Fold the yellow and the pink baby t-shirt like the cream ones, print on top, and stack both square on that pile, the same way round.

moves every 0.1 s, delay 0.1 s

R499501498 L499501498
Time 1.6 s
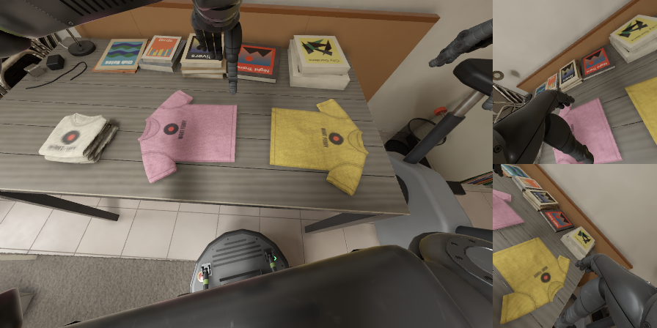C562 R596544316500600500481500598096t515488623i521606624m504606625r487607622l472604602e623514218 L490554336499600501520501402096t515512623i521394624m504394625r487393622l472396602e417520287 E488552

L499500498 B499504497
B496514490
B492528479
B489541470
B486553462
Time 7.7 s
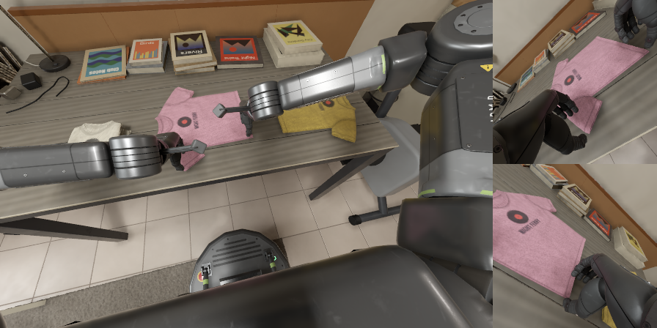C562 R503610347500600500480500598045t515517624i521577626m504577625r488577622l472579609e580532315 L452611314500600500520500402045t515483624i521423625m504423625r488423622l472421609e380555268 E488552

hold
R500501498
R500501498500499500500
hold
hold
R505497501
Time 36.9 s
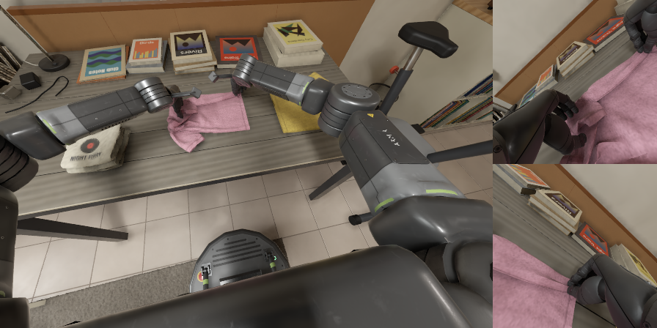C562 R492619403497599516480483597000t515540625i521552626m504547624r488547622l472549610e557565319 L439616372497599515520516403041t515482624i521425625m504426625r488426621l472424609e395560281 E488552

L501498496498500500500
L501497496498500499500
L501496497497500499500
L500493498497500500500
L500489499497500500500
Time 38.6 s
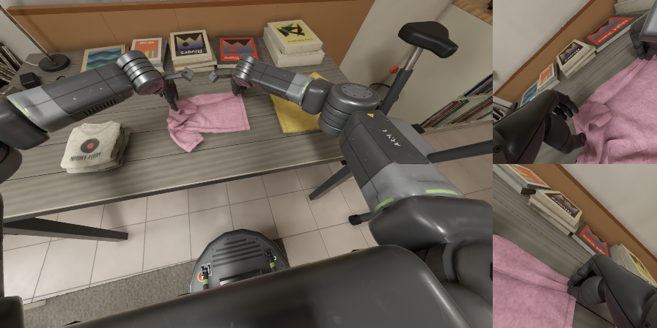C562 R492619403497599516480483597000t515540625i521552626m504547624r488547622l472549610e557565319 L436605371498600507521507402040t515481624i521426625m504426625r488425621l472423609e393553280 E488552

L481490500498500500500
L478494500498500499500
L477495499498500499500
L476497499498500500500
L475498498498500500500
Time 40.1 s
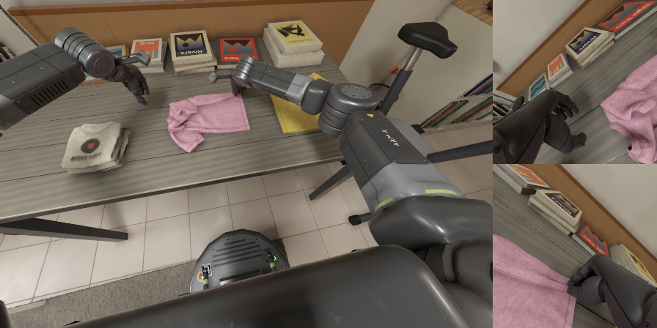C562 R492620403497599516480483597000t515540625i521552626m504547624r488547622l472549610e557566319 L414601371500600500521500402040t515481624i521426625m504426625r488425621l472423609e386551274 E488552

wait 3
L503500498500503500500
L504501497500505500500
L505502497500508500500
L505503497500511500500
L506503496500513500500
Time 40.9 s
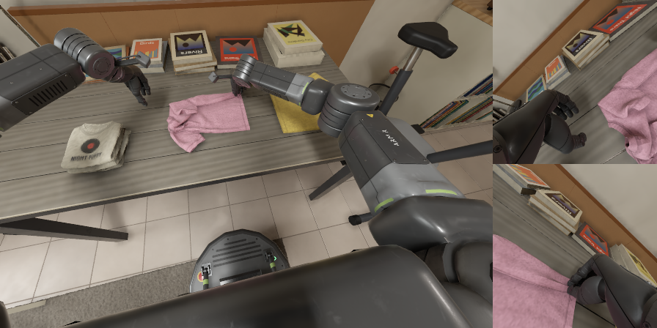C562 R492620403497599516480483597000t515540625i521552626m504547624r488547622l472549610e557566319 L415601370499600500513500401040t515481624i521426625m504426625r488425621l472423609e385551273 E488552

L507504496500515500500
L507504496500515500500
L507505496500515500500
L507506496500515499500
L507507496500515499500
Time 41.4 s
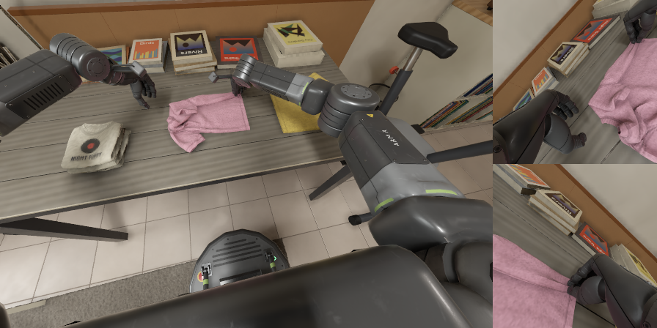C562 R492620403497599516480483597000t515540625i521552626m504547624r488547622l472549610e557566319 L418603368499600500487500401040t515481624i521426625m504426625r488425621l472423609e384554272 E488552

L507507497500515500500
L507507497500515500500
L507507497500515500500e503502503
L507507497500515500500
L506508497500515500500
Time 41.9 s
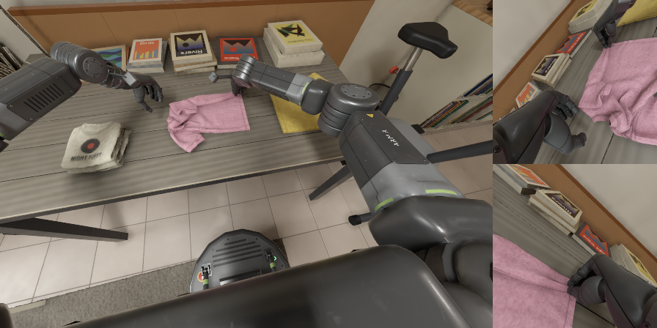C562 R492620403497599516480483597000t515540625i521552626m504547624r488547622l472549610e557566319 L421607367500600499462499408040t515481624i521426625m504426625r488425621l472423609e384556272 E488552

L506508497500516500500
L506509497500515500500
L507508497501516500500
L507509497500517500500
L506509498500518500500
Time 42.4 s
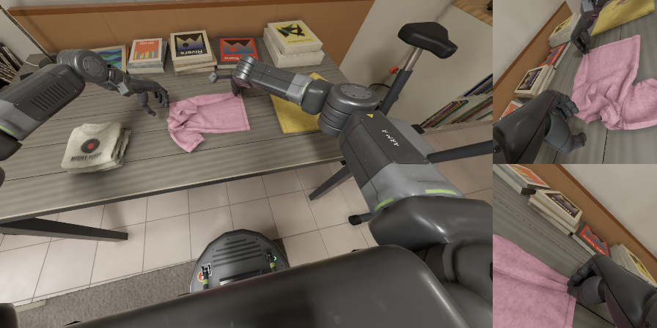C562 R492620403497599516480483597000t515540625i521552626m504547624r488547622l472549610e557566319 L424611366500600500438500421040t515481624i521426625m504426625r488425621l472423609e387561274 E488552

L507511498500518500500
L507511498500518500500
L506512498500516500500
L504513499500513500500
L503514499500508500500
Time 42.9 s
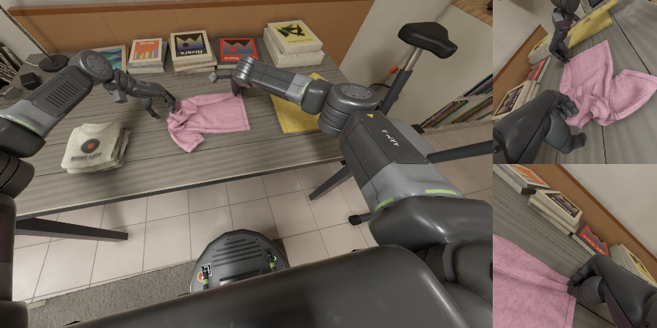C562 R492620403497599516480483597000t515540625i521552626m504547624r488547622l472549610e557566319 L427616365500600500418500443040t515481624i521426625m504426625r488425621l472423609e393565278 E488552

L501514499
L501514498500501501500
L500511499
hold
hold
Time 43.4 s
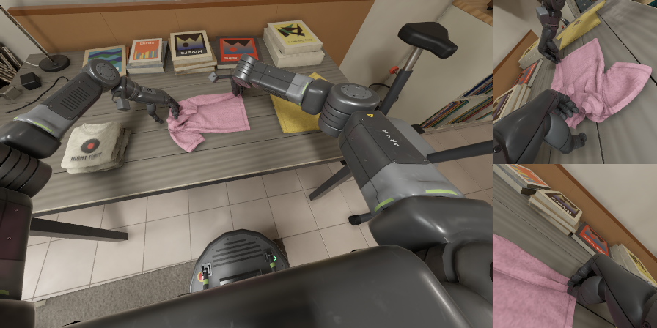C562 R492620403497599516480483597000t515540625i521552626m504547624r488547622l472549610e557566319 L427622365500600500415499447040t515481624i521426625m504426625r488425621l472423609e395568279 E488552

L500501499
hold
hold
Lm501499500
hold
L500502499
Lm500500501
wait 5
Lm499500500
hold
hold
Lm500499500
hold
hold
Li500499499
hold
Li500499500
hold
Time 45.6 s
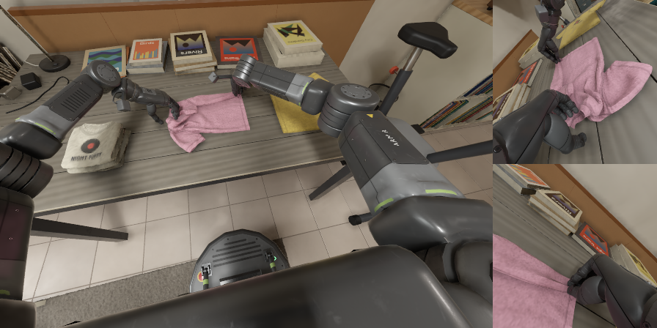C562 R492620404497599516480483597000t515540625i521552626m504547624r488547622l472549610e556566319 L427622366500600500415500447041t515481624i521425625m504426625r488425621l472423609e395568279 E488552

Lt500496500i500502500m500503500r500503500l500505500
Lt500495500i500504500m500504500r500504500l500506500
Lm500504500r500504500l500506500
Lt500496500i500504500m500504500r500504500l500505500
Lt500497500i500504500m500504500r500504500l501505500
Lt500497500m500504500r500504500l501505500
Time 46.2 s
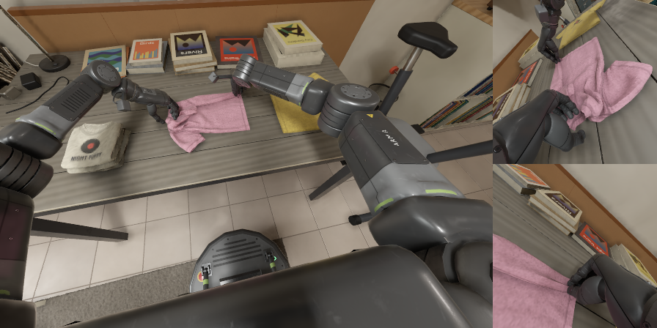C562 R492620404497599516480483597000t515540625i521552626m504547624r488547622l472549610e556566319 L427622366500600500415500447029t515475624i521430625m504431625r488431621l472432609e395568279 E488552

Lt500497500i500503500m500504500r500504500l500505500
Lt500496500i500503500m500504500r500504500l500505500
Li500503500r500504500l500505500
Lt500496500i500504500m500504501r500504500l500505500
Lt500496500r500504500l500505500
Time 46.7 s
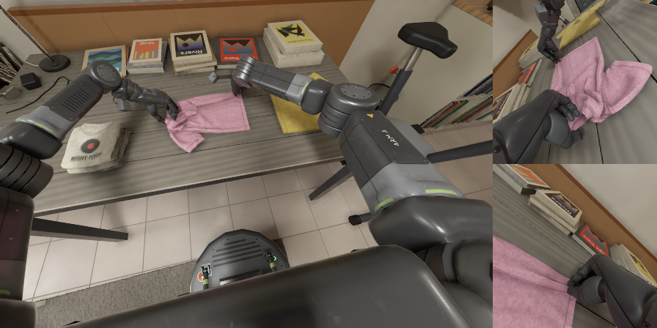C562 R492620403497599516480483597000t515540625i521552626m504547624r488547622l472549610e557566319 L427622365500600500415500447019t515470624i521435625m504437625r488437621l472440609e395568279 E488552

Lt500496500i500504500m500504500r500504500l500505500
Lt499496500i500504500m500505500r500504500l500505500
Lt499496500r500504500l500505500
Lt500496500i500504500m500504500r500504500l500505500
Lt500496500i500504500m500504500r500504500l500505500
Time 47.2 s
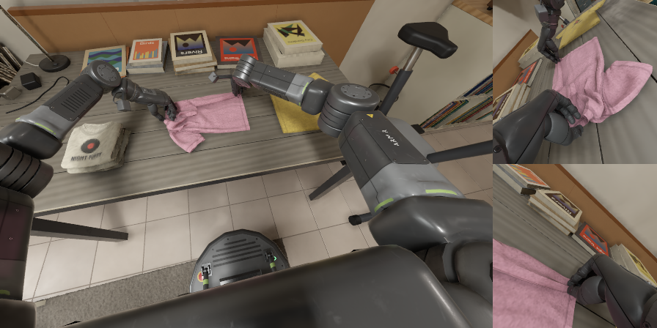C562 R492620404497599516480483597000t515540625i521552626m504547624r488547622l472549610e557566319 L427622365500600500415500447008t515465624i521440625m504443625r488443621l472447609e395568279 E488552

Lt500496500i500504500m500504500r500505500
Lt500496500i500504500m500504500r500505500
Lt500495500i500504500m500504500r500505500
Lt500495500i500504500m500504500r500505500
Lt500494500i500505500m500504501
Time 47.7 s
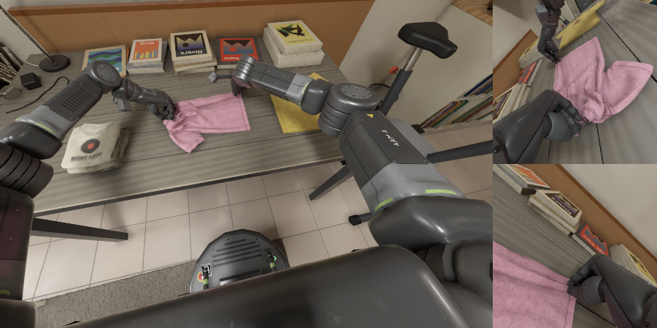C562 R492620404497599516480483597000t515540625i521552626m504547624r488547622l472549610e556566319 L427622366500600500415499447000t515461625i521445626m504448625r488450622l472451609e395568279 E488552

L500502499t500493499i500506499m500505500
Lt500496499i500507499m500505500
L500503499t501486496i499507498m501504498
Lt503472489i498514494m501507496
Lt505459480i498520491m501510494
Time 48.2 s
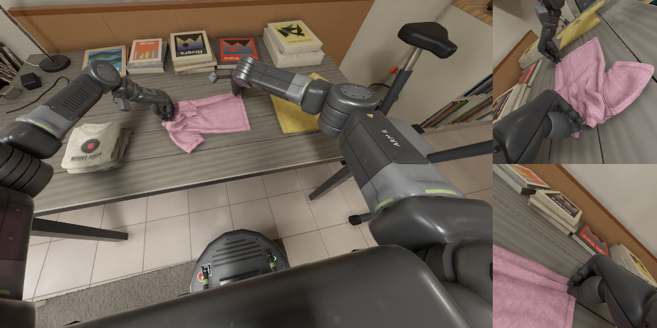C562 R492620404497599516480483597000t515540625i521552626m504547624r488547622l472549610e556566319 L427622366500600500415500447000t514460626i521448626m504450626r488453622l472451609e395568279 E488552

Lt506459478i498521489m501511493
Lt507466481i499520490m502510495
Lt507469482m503509495
Lt507470483
hold
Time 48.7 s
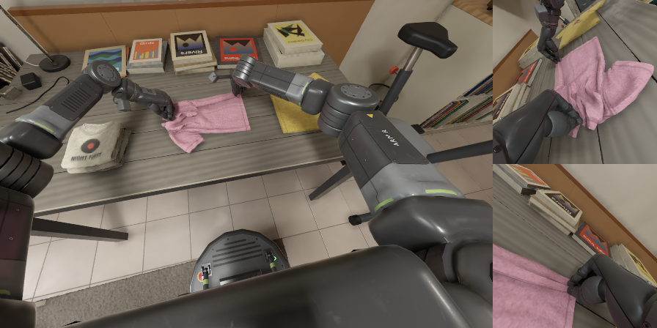C562 R492620404497599516480483597000t515540625i521552626m504547624r488547622l472549610e556566319 L427622366499600500415499447000t513449623i521451625m504451625r488453622l472451609e395568279 E488552

hold
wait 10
L499502501
L498502502
L495502505
L494502507
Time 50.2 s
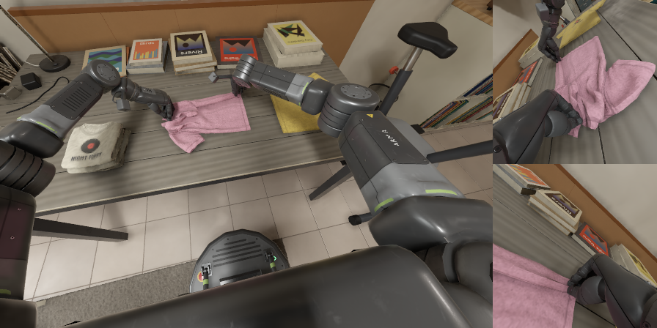C562 R492620404497599516480483597000t515540625i521552626m504547624r488547622l472549610e556566319 L426622367500600500415500447000t513449623i521451625m505451625r488453622l472451609e396568281 E488552

L492502509
L492501510
L492501511
L493501512
L493501513
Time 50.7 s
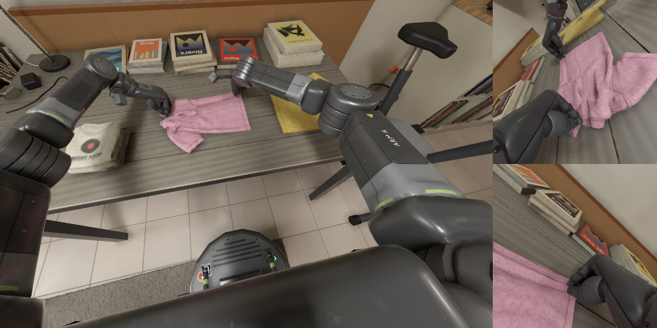C562 R492620404497599516480483597000t515540625i521552626m504547624r488547622l472549610e556566319 L422622372500600500415500447000t513449623i521451625m505451625r488453622l472451609e402567285 E488552

L494501511
L496501506
Le531489514
hold
R500500499
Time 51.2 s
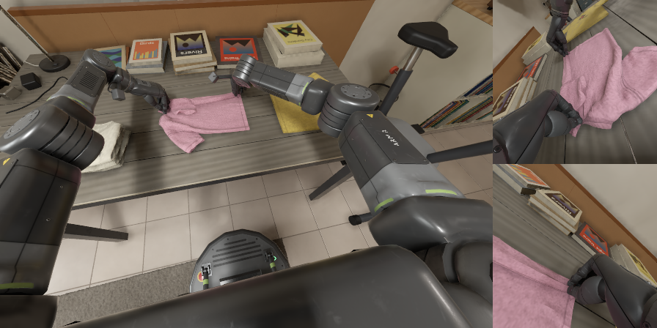C562 R491620403497599516480483597000t515540625i521552626m504547624r488547622l472549610e556566319 L420622376500600500415500447000t513449623i521451625m505451625r488453622l472451609e420562294 E488552

hold
hold
hold
L501502499500498500500e490502496
L500502500500496500500e479505491
L499502500500494500500e476505490
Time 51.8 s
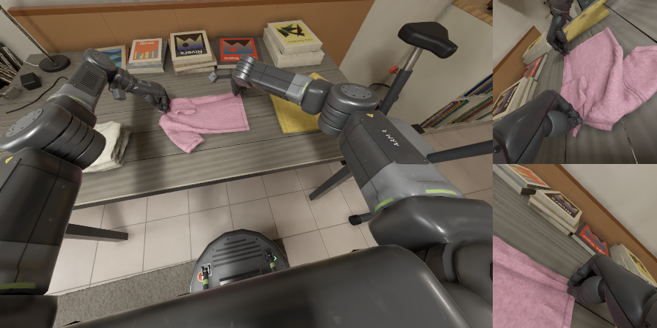C562 R491619403497599516480483597000t515540625i521552626m504547624r488547622l472549610e556566319 L420622376499600500416499445000t513449623i521451625m505451625r488453622l472451609e416563292 E488552

L499502501500492500500
L499501502501490500500
L499501503501489500500
L498502504501489499500
L499502505500489499500
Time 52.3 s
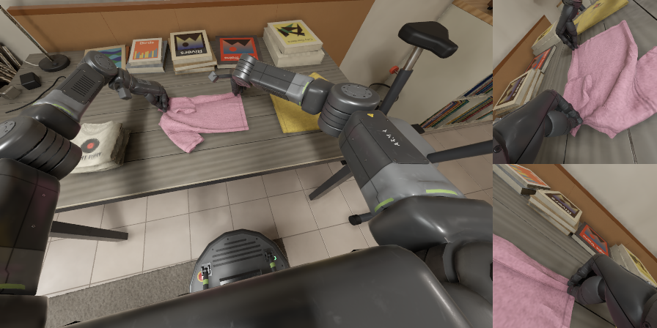C562 R492619403497599516480483597000t515540625i521552626m504547624r488547622l472549610e557565319 L420622378500600500426500433000t513449623i521451625m505450625r488453622l472451609e407564288 E488552

L498501504500489500500
L498501504500489500500
L498502504501489500500
L499502504501490500500
L499502502500493500500
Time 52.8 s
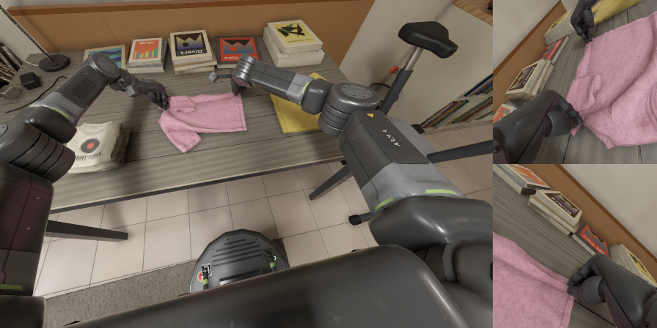C562 R492619403497599516480483597000t515540625i521552626m504547624r488547622l472549610e557565319 L419622381500600500438501421000t513449623i521451625m505451625r488453622l472451609e405565287 E488552

L499501501500495500500
L500502500500497500500
L500502500
hold
hold
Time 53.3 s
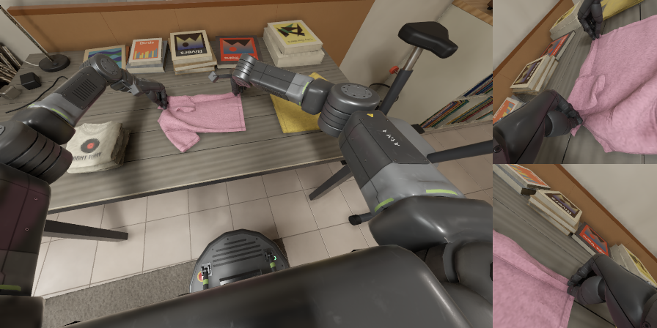C562 R492619403497599516480483597000t515540625i521552626m504547624r488547622l472549610e557565319 L418622382500600500443501417000t513449623i521451625m505451625r488453622l472451609e404565286 E488552

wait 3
L500500498t505475486i498515493m500508496r500498500l500498500
L500498498t503495496i499500499m499495500r499489501l498490501
L500496499t502520502i500484501m499484501r499479501l499479501
L501495499t503525502i500482500m500482501r499475501l501478500
L501496499i501482500m500485501r501485499
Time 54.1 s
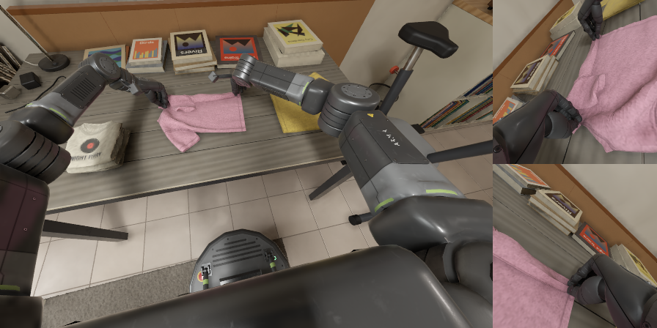C562 R492619403497599516480483597000t515540625i521552626m504547624r488547622l472549610e557565319 L418621381500600500443500418008t515461624i521439626m503438626r487434623l471433610e403564286 E488552

L501497499t500517501i500489500m501490500l502493499
L501497499
L501497499i499498500
L500497499t500502500
L500496499
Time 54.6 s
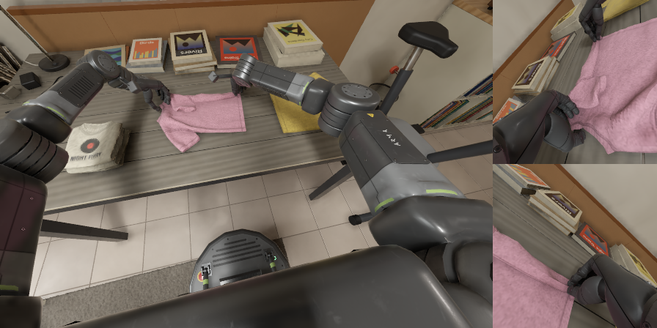C562 R492619403497599516480483597000t515540625i521552626m504547624r488547622l472549610e557565319 L418619381500600500443500418035t515478624i521428625m504428626r488427621l473426609e403563286 E488552

L501495499
L501493498
L501491498
L500490498
L501493498
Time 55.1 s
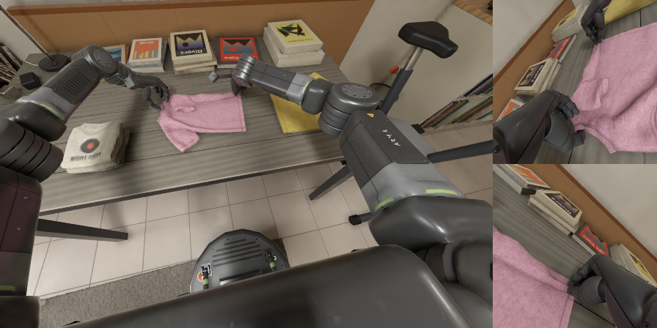C562 R492619403497599516480483597000t515540625i521552626m504547624r488547622l472549610e557565319 L418616381500600500443500418035t515478624i521428625m504428626r488427621l473426609e402562285 E488552

hold
hold
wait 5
L502499499500497500500
L504497498500495500500
L506495497500491501500
